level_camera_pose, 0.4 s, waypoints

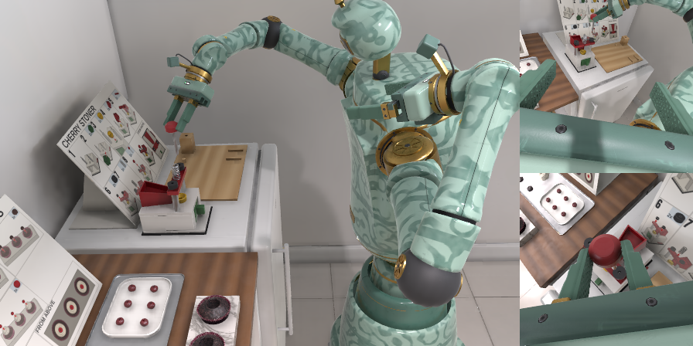R -253 561 1163, -46 66 -59, -79 0 61, 34. L 175 376 830, -69 33 65, 68 -1 73, 110. Base. Camera 831, -4 53 85, 100 7 0
R437640541454566441421500561034 L544594457431533565568499573110 B500500500

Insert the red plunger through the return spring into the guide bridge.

R437640537459566437417500555024 L544594458
